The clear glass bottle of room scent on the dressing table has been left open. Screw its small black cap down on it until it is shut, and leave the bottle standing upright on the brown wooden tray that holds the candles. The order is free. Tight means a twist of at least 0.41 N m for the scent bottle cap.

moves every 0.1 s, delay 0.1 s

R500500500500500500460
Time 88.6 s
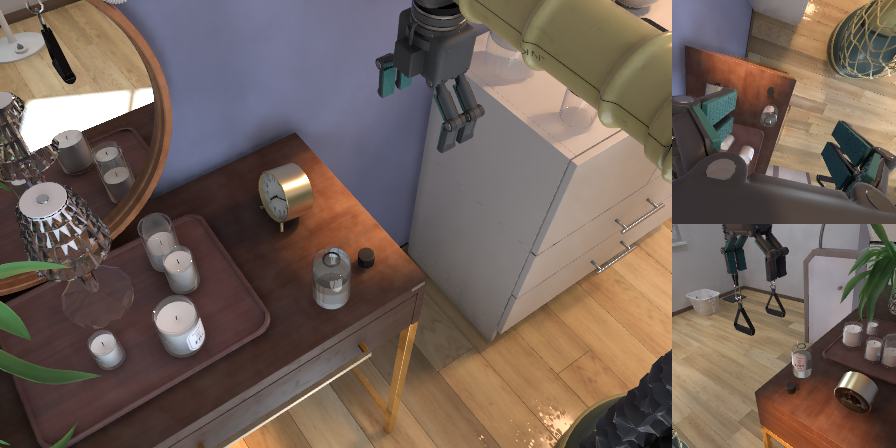C553 R530645403501600500556499417112e594584300

R500502500500497500460
R499505500500491501460
R498510500500482501460
R497517501500471501479
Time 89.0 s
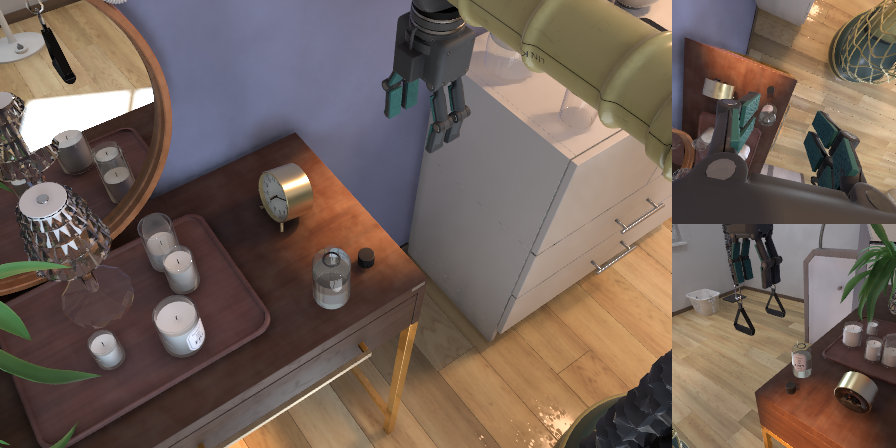C553 R530648403500600500568500427057e595583301

R495524501500461500500
R494527501501454500500e509479520
R494529501501450501500e510476524
R495529501500450501500e509476528
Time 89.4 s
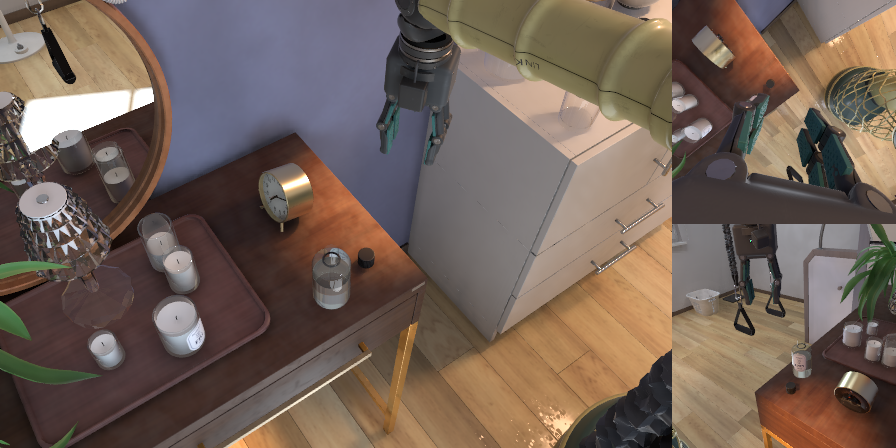C553 R527660403501600500599499485050e598574309

R494529501500450501500e506477531
R493529501501450501500e505478534
R493530501501450501500e504478538
R494529502501450500500e502480542
